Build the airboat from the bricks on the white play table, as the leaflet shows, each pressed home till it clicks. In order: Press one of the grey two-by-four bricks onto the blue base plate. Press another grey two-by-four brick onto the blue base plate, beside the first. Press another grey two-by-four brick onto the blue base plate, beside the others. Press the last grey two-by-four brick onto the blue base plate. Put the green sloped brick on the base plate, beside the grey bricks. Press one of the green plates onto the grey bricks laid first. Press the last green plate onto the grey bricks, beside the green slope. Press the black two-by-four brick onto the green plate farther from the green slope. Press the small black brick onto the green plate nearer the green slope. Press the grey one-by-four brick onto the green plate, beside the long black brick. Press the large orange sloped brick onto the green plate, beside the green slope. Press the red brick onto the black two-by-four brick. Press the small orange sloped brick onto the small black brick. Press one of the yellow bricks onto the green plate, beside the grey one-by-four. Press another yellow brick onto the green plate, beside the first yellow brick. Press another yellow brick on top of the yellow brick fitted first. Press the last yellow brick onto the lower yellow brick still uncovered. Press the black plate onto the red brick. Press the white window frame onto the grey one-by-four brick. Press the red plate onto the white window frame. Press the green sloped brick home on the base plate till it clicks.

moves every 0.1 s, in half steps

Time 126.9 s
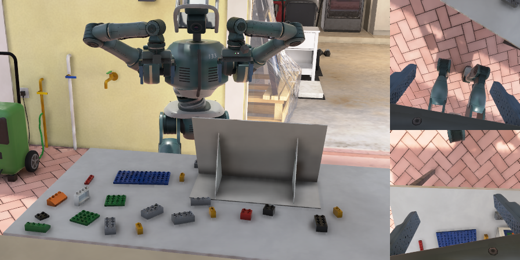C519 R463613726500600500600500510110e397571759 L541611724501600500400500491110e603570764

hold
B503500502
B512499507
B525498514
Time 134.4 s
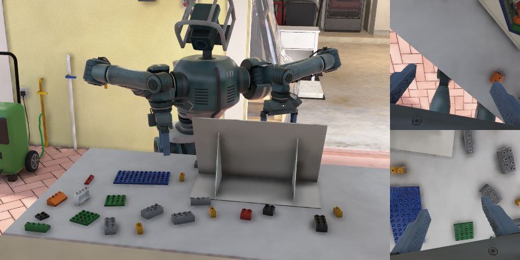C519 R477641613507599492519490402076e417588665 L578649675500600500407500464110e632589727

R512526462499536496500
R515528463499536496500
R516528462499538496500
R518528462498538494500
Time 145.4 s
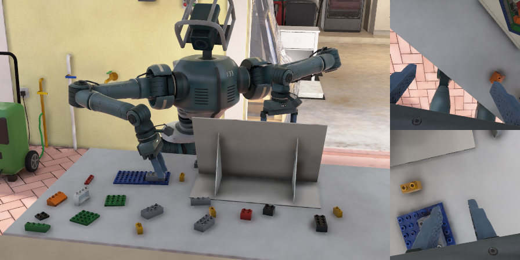C519 R476667626535593494484500401041e399612676 L578649675500600500407500464110e632589727

R549500409500520500500
R549500409498518501500
R549502409498518501500
R546500408497520499500
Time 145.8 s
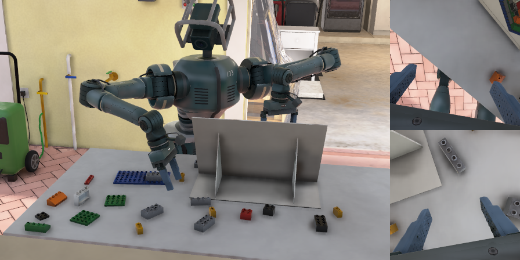C519 R486667606534594490471500404077e413607662 L578649675500600500407500464110e632589727

R546500408497520499500
R547500409497518499500e581492453
R549502409497518499500
R548502407497518499500
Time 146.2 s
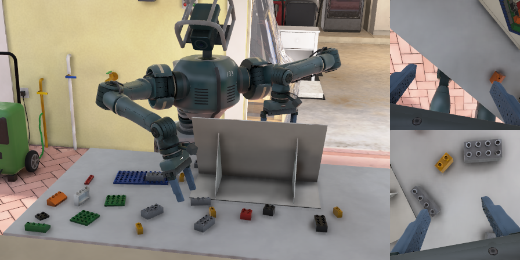C519 R496667586533593485458500409077e431606651 L578649675500600500407500464110e632589727

R545504412500518500500
R540506420497516499500
R534510433497514499500
R521514452497510499500
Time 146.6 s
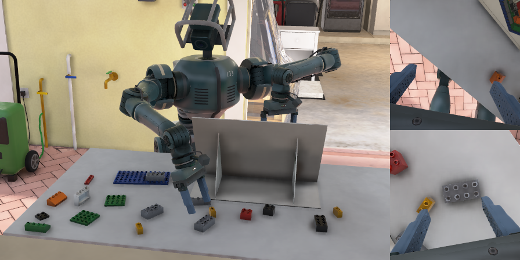C519 R504668571532593481448501414077e452611645 L578649675500600500407500464110e632589727

R515516469498508501500
R505510483
hold
hold
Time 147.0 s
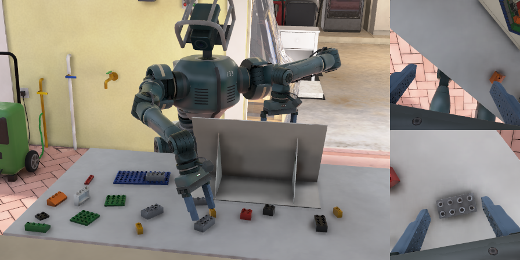C519 R507670565531593479444500417077e459613644 L578649675500600500407500464110e632589727

hold
hold
R501520497
R501540497
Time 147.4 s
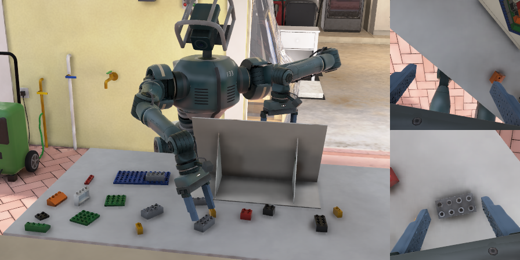C519 R507671565531593479444500417077e459614644 L578649675500600500407500464110e632589727

R502540499
R502524499
R502510499
hold
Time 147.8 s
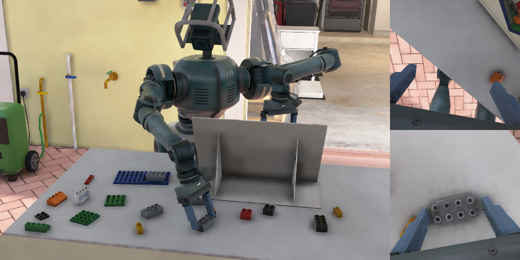C519 R508677565531593479444500417077e461617644 L578649675500600500407500464110e632589727

hold
R500500500500500500460
R500500500500500500460
R500500500500500500460
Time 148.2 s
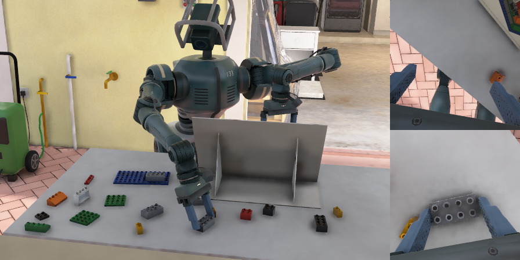C519 R507678565531593479444500417069e461618644 L578649675500600500407500464110e632589727

R500500500500500500460
R498498501500498500490
R498480505500486500490
R496460512500474500490
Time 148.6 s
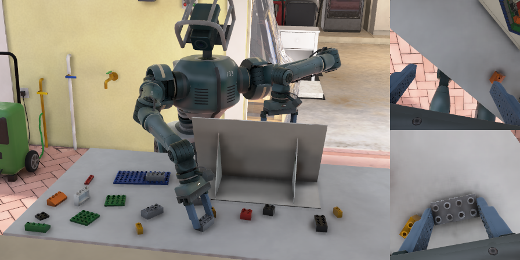C519 R507676565532593480448500415063e460617644 L578649675500600500407500464110e632589727

R491452522500468500500
R484456533502464499500
R477468542502462499500
R473478550500462500500
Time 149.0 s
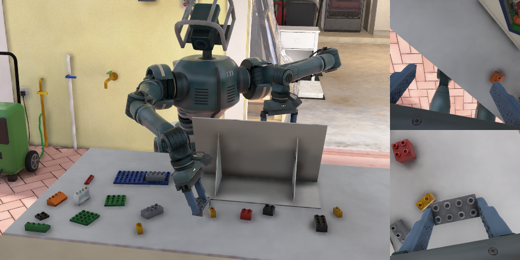C519 R504667572536593489471500404063e452612645 L578649675500600500407500464110e632589727

R472490554500464500500
R472494554502464499500
R471498555502462499500
R471500555502462499500
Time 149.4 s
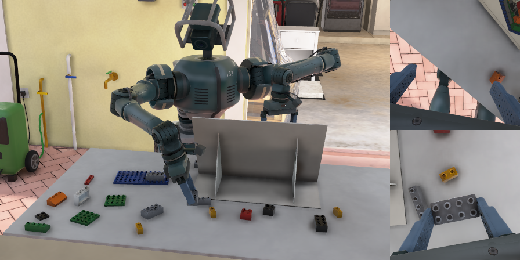C519 R498666583537593499499499400063e439611648 L578649675500600500407500464110e632589727

R470500555502464499500e457494515
R473500556502464499500
R473500556500464500500
R473500556500462500500
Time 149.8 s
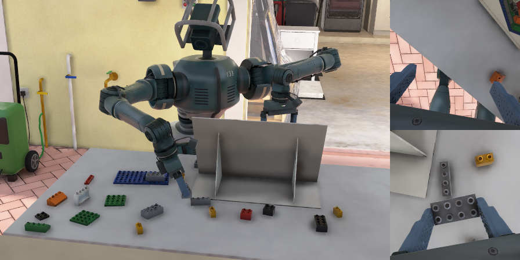C519 R492666595537593509525499403063e429610652 L578649675500600500407500464110e632589727

R473500556503462501500
R475500555503464501500
R475500555502464499500
R473500556500464500500
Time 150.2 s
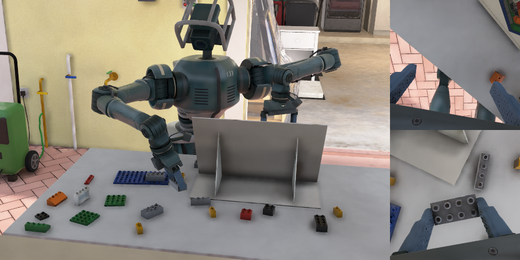C519 R487666608532593519551500414063e422611655 L578649675500600500407500464110e632589727

R474500558500464500500
R475498555500464500500
R475500555503462501500e478494516
R476500557503462501500
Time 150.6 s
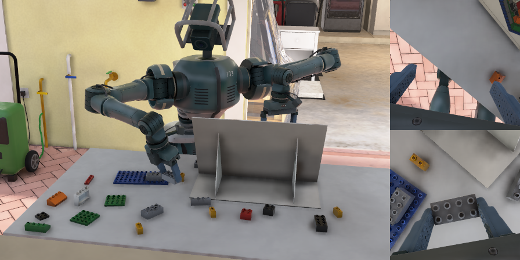C519 R482666618527593525570499429063e416611659 L578649675500600500407500464110e632589727

R475500555502464499500
R475500555500464500500
R475500555500464500500
R475500555503464501500
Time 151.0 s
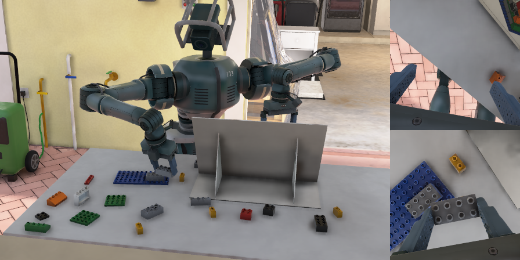C519 R476666631519593532587500450063e410611664 L578649675500600500407500464110e632589727

R475502555503464501500
R473504556500464500500
R473506556500464500500
R475508551502464499500
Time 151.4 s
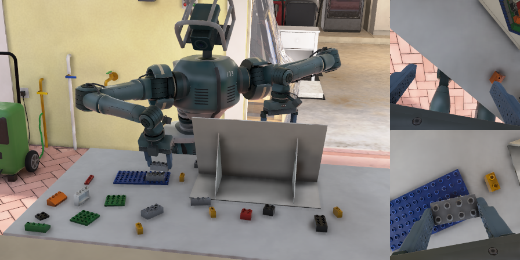C519 R470666644508593536598500478063e406612668 L578649675500600500407500464110e632589727

R480514541502468499500
R487516528500476500500
R493512515
hold
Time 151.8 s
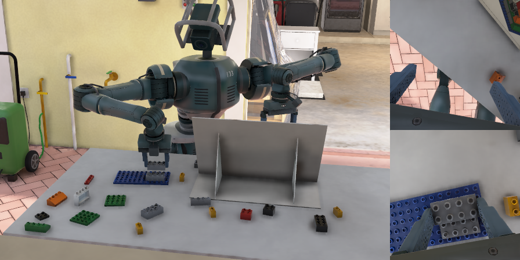C519 R467669651501593537600500496063e403614671 L578649675500600500407500464110e632589727

hold
hold
R500502500
R499506503
R497508503
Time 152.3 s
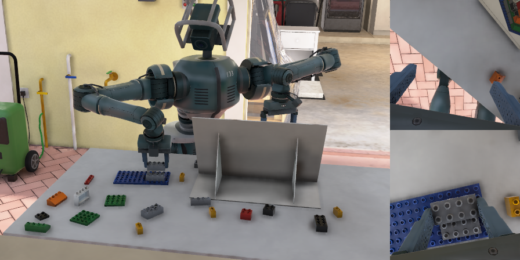C519 R467670651502593537600500496063e403614671 L578649675500600500407500464110e632589727

R498510501
R499512498
R499516498
R499518498
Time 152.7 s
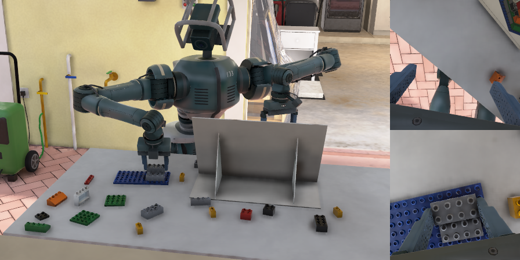C519 R466673651502593537600500496063e403614671 L578649675500600500407500464110e632589727

R500518500
R500514500e502496499
R500510500
R500514500498500501500
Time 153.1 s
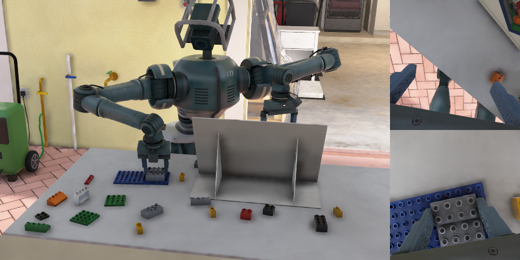C519 R466675651502593537600500496063e403614671 L578649675500600500407500464110e632589727

R500524500
R500532500
R500536500
R500520500
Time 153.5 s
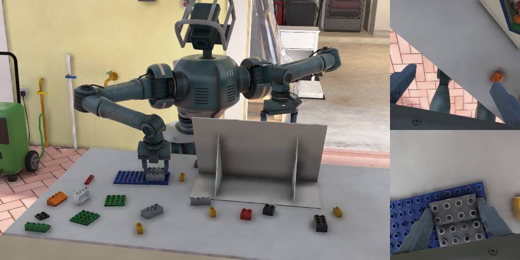C519 R466676651501593537600500496063e404614670 L578649675500600500407500464110e632589727

R500504500499500498500
R500502500
hold
hold
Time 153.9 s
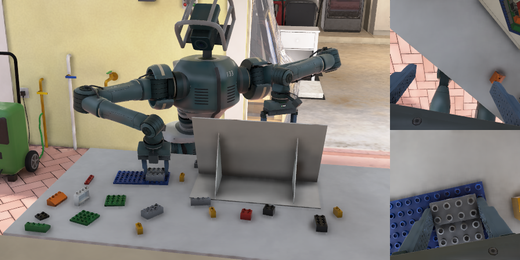C519 R466676651502593537600500497063e404615670 L578649675500600500407500464110e632589727

R500500500
hold
L500500500
R500502500500500500510
R500502500500500500507
hold
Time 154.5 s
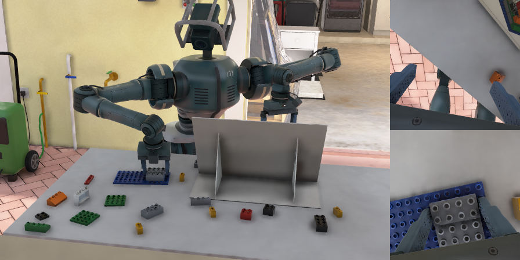C519 R466676651502593537600500497069e404615670 L578649675500600500407500464110e632589727

hold
R500498500
R500488500
R500478500
R500474500
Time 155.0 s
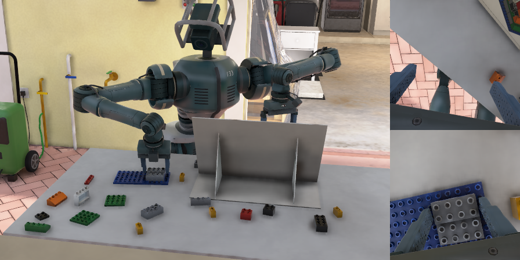C519 R466674651502593537600500497070e403614671 L578649675500600500407500464110e632589727

R500474500498500501500
R502484499485500501500
R500496500473500501500
R500502500468500500500
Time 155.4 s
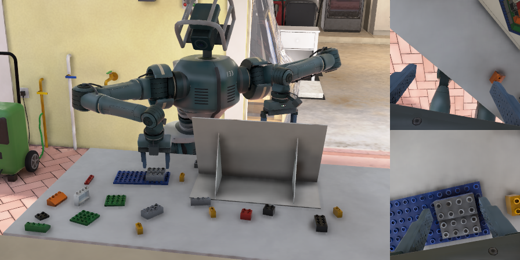C519 R466671651501596527600500496070e401614673 L578649675500600500407500464110e632589727

R500502500466500501500
R500500500466500501500
R500500500469500502500
R500500500481500500500
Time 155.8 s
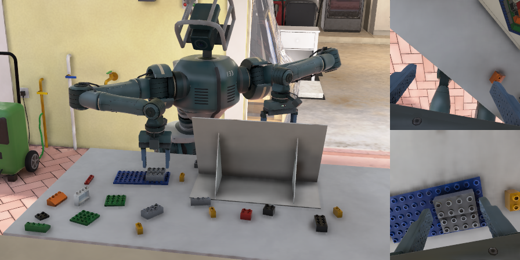C519 R466671651500600506600500496070e398614678 L578649675500600500407500464110e632589727

hold
hold
R500502500500500500472
hold
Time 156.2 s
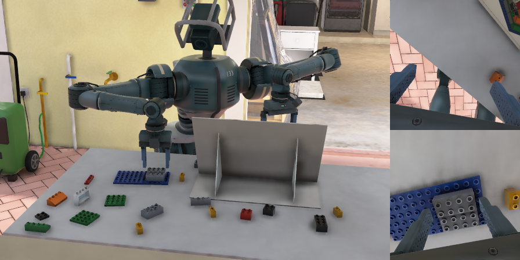C519 R466671651500600500600500496070e397614679 L578649675500600500407500464110e632589727

hold
hold
hold
hold
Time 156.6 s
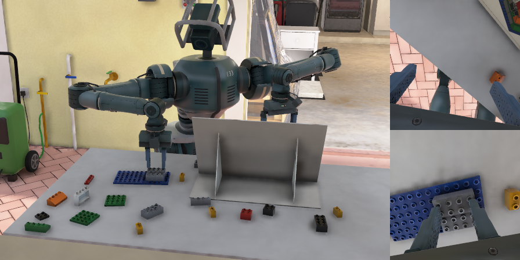C519 R466671651500600500600500496042e397614679 L578649675500600500407500464110e632589727

hold
R500504500
R500512500
R500520500
R500524500
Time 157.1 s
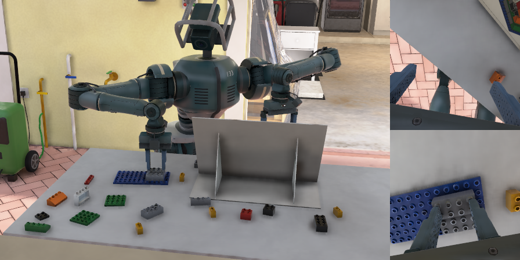C519 R466672651500600500600500496042e397614679 L578649675500600500407500464110e632589727

R498532501
R498536501
R498536501
R498534501
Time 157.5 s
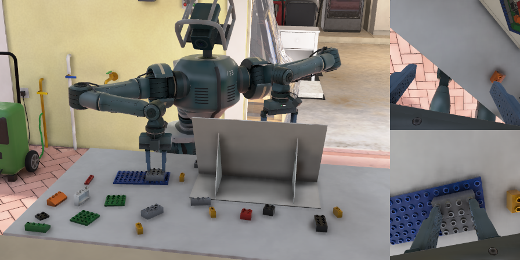C519 R466673651500600499600500496042e397615679 L578649676500600500407500464110e632589727

R498524501
R498512501
R500498500
R500486500
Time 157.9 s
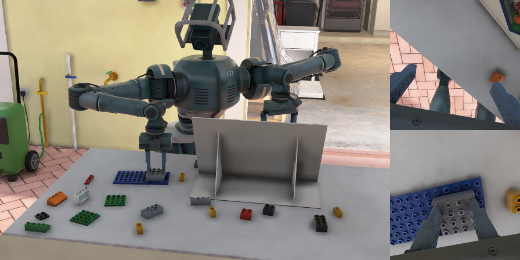C519 R466673651500600500600500496042e397615679 L578649675500600500407500464110e632589727

R500484500
hold
R500498500
hold
hold
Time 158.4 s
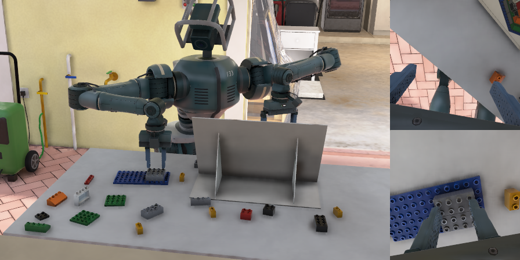C519 R466671651500600500600500496042e397614679 L578649675500600500407500464110e632589727

hold
R501498496
R501492478500506500500
R501486460500514500500
R502486434500522500500e522484473
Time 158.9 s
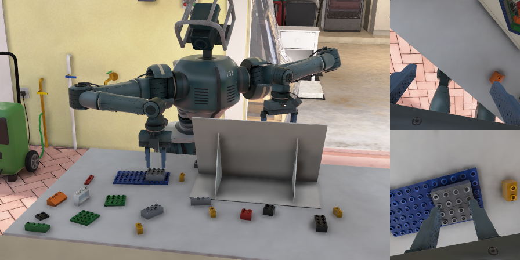C519 R467670648500600500600500493042e398614677 L578649675500600500407500464110e632589727

R502490415500528500496
R502496402500532500500
R504500401500532500500
R505500399498530501500
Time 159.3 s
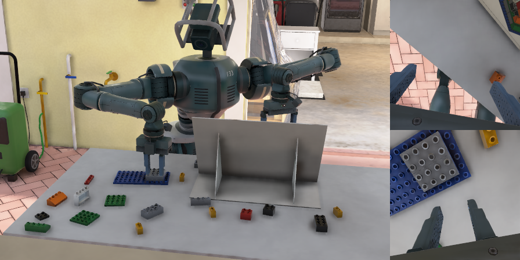C519 R467668627500600501595500470038e406611669 L578649675500600500407500464110e632589727

R504502401498530501500
R503502399498532501500
R503502399498532501500e555494457
R503502399498532501500e563490457
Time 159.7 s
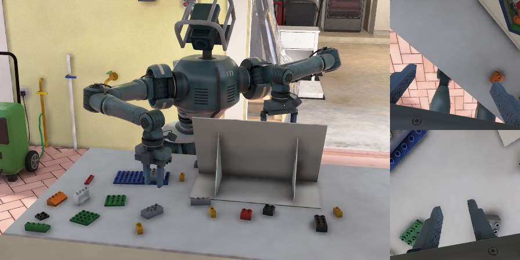C519 R468668605500600501586500449038e416610659 L578649675500600500407500464110e632589727

R502504404498530501500e568498457
R504508414498526501500
R502512427498522501500
R501518449498518501500
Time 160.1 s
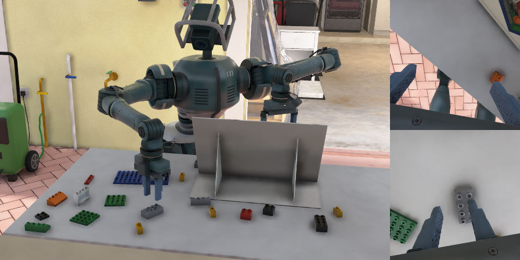C519 R468669589500600500575500434038e431611651 L578649675500600500407500464110e632589727

R501520468498512501500
R501514485498506501500
hold
hold
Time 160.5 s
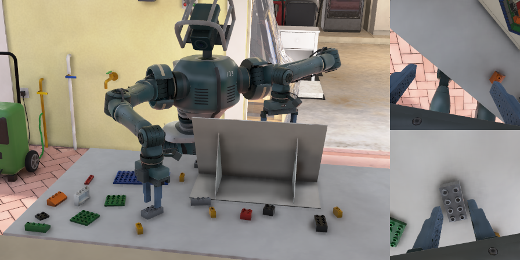C519 R468672582500600500570500429038e435612649 L578649675500600500407500464110e632589727

hold
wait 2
R498508501
R496514499
R497518499
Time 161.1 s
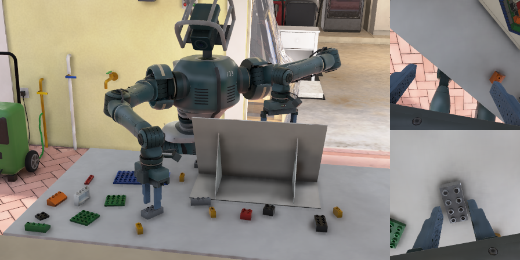C519 R468673583500600500570500429038e435613649 L578649675500600500407500464110e632589727

R500518500
R501512502
hold
hold
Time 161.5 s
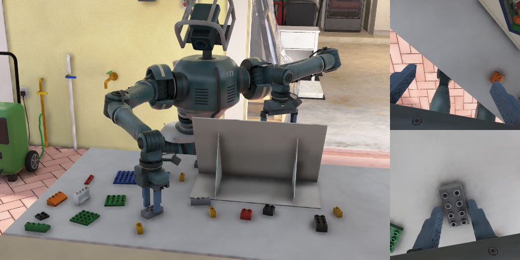C519 R468676583500600500570500429038e435614649 L578649675500600500407500464110e632589727

R500500500502500499462
hold
R500500500500500500500
hold
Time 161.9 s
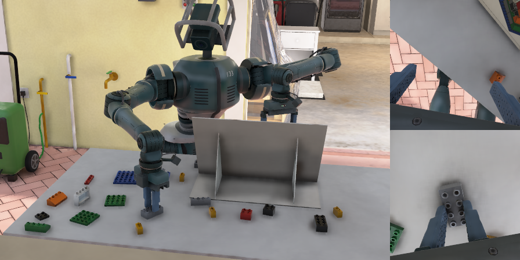C519 R468675583500600500570500429025e435614649 L578649675500600500407500464110e632589727

R500496500
R499478504500506500500
R496458514500516500500
R488448538500524500500
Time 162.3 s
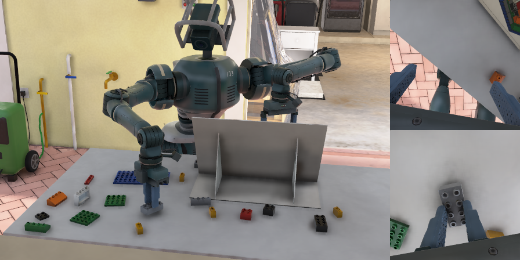C519 R468671584500600500566500425025e433612650 L578649675500600500407500464110e632589727

R479450562500530500500
R475464581500532500500
R473480592502532499500
R471492597502534499500
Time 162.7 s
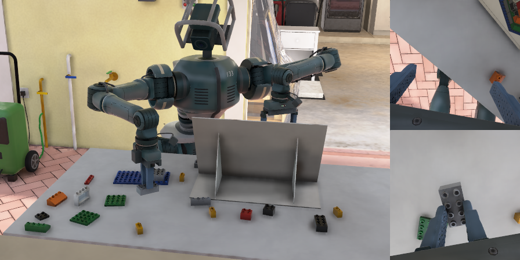C519 R463663597499600499550500414025e417609659 L578649675500600500407500464110e632589727

R469496600502534499500e428504559
R471500599502534499500e435506561
R471500599502534499500e440510564
R471502599502534499500e445514566
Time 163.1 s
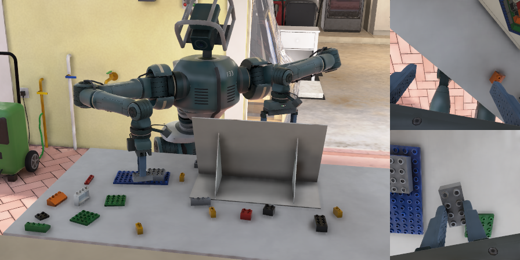C519 R457663621500600499524499403025e402611672 L578649675500600500407500464110e632589727

R472504597502532499500
R475510585502530499500
R478512571502526499500
R484516550503518501500
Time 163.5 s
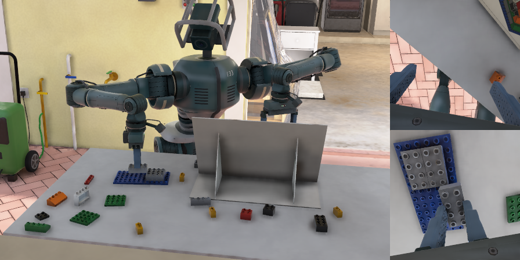C519 R451664639500600499503499400025e393614686 L578649675500600500407500464110e632589727

R490518531501512502500
R496514514500508500500
hold
hold
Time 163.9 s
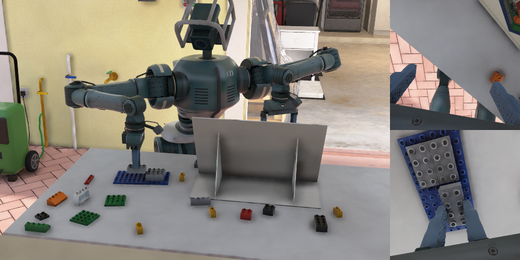C519 R450667643500600500496500400025e391615689 L578649675500600500407500464110e632589727

hold
R499508503502500499500
R497516503
R498520501
R500518500
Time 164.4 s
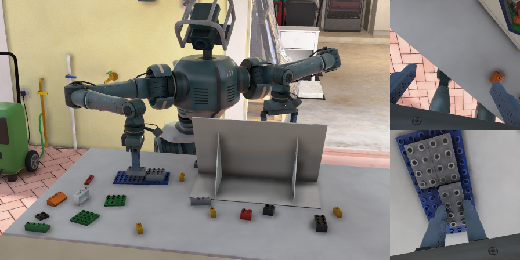C519 R450670644500600501496501400025e391616689 L578649675500600500407500464110e632589727

R500518500
R502516499
R501514502
R500512500
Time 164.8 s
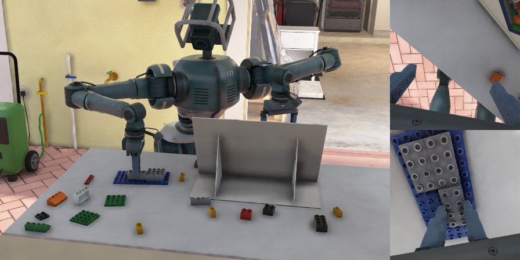C519 R450673644500600501496501400025e391616689 L578649675500600500407500464110e632589727

R500514500
R500522500
R500530500
R500532500
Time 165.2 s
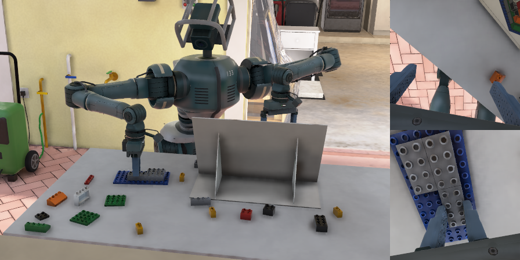C519 R450674644500600500496500400025e391616689 L578649675500600500407500464110e632589727

R500516500
R500502500
R500498500
hold
